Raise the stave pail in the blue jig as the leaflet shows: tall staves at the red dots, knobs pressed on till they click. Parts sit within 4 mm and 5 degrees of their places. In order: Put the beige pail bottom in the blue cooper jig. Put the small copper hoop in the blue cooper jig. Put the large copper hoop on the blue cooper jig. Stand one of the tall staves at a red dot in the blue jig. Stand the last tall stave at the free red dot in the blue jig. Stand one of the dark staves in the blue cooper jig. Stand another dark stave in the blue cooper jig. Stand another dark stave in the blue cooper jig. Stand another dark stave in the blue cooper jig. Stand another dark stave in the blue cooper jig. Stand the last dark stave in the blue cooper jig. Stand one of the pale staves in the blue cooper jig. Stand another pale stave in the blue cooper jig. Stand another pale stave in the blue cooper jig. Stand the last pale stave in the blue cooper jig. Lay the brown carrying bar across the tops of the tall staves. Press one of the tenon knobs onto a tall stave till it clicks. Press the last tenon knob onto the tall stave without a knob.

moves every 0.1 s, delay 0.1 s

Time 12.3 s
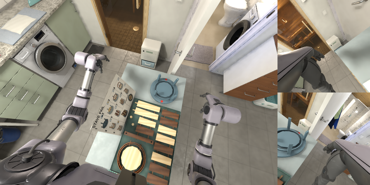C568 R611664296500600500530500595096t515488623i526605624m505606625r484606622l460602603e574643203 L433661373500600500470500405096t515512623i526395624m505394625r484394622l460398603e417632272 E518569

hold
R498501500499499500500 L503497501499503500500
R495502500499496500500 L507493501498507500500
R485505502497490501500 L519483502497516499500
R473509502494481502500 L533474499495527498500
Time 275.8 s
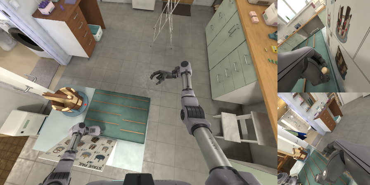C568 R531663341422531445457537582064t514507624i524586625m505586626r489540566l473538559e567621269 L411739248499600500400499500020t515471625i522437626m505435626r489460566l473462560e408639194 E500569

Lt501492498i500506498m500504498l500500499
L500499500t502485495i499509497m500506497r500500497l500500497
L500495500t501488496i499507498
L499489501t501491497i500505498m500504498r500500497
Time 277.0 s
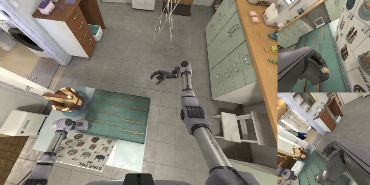C568 R531663341422531445457537582064t514507624i524586625m505586626r489540566l473538559e567621269 L385714259482597486406479474014t515468624i522439625m505438625r488459558l473461553e385623195 E500569

L452463534496469505500t501489497m500505498r500499499l500499499
L456463538499469504500t501490497r500499499l500499499
L459462542502469503500i500506498
L462463545504471502500
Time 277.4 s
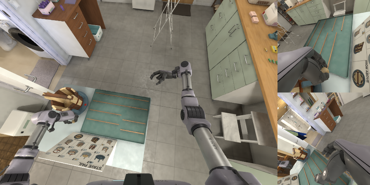C568 R531663341422531445457537582064t514507624i524586625m505586626r489540566l473538559e567621269 L365698274484595473428470437014t515468624i522440625m505438625r488457556l472460551e375613204 E500569

L464463547507473500500t501490497m500504498
L466463549510474500500
L467462549512476500500
L470463549513479499500t501488496m500505498
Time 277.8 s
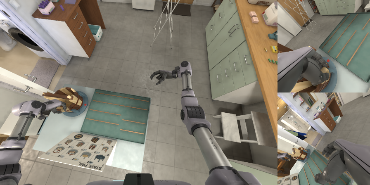C568 R531663341422531445457537582064t514507624i524586625m505586626r489540566l473538559e567621269 L351682294494598479459478412014t515468624i522440625m505438625r488457556l472460551e372608213 E500569

L472463549514481499500
L476467544513484499500t501487496i499507498m500506498
L483476532510489500500t501487496
L492488518506494500500t502486496i499508498
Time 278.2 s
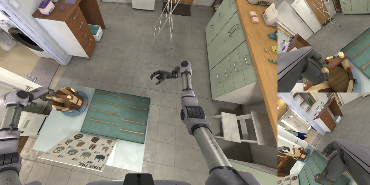C568 R531663341422531445457537582064t514507624i524586625m505586626r489540566l473538559e567621269 L340667314500600496483496401014t515468624i522440625m505438625r488457556l472460551e372607222 E500569

L498497507m500507497
hold
Lt501488496m500506497
L500500500i500507497m500505498
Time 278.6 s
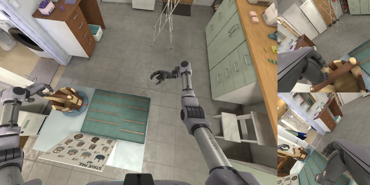C568 R531663341422531445457537582064t514507624i524586625m505586626r489540566l473538559e567621269 L339666317500600500486500401014t515468624i522440625m505438624r488457556l472460551e373607223 E500569

Lt501489497i500506498 B500502500
B502510500
Lt501487496i499507498 B504524500
B507539501
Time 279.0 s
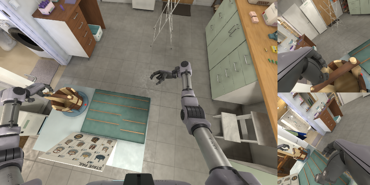C568 R531663341422531445457537582064t514507624i524586625m505586626r489540566l473538559e565621270 L339666317500600500486500401014t515468624i522440625m505438624r488457556l472460551e371607224 E500569

B508548501
Lt502487496 B509551501
B508546500
B506533500
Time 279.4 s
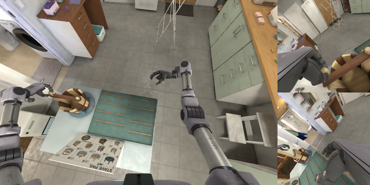C568 R531663341422531445457537582064t514507624i524586625m505586626r489540566l473538559e565621270 L338665317500600500486500401014t515468624i522440625m505438624r488457556l472460551e371607224 E500569

B503516500
hold
hold
hold
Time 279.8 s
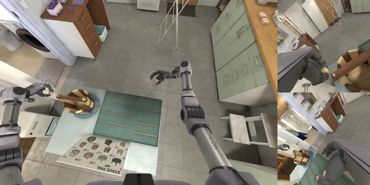C568 R531663341422531445457537582064t514507624i524586625m505586626r489540566l473538559e567621269 L339666317500600500486500401014t515468624i522440625m505438624r488457556l472460551e373607223 E500569

hold
hold
L500509500
R500500500 L499517500
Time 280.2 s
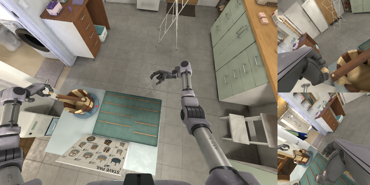C568 R531663341422531445457537582064t514507624i524586625m505586626r489540566l473538559e567621269 L339666317500600500486500401014t515468624i522440625m505438624r488457556l472460551e373608224 E500569

L500522500
L501520500
L501512500
hold
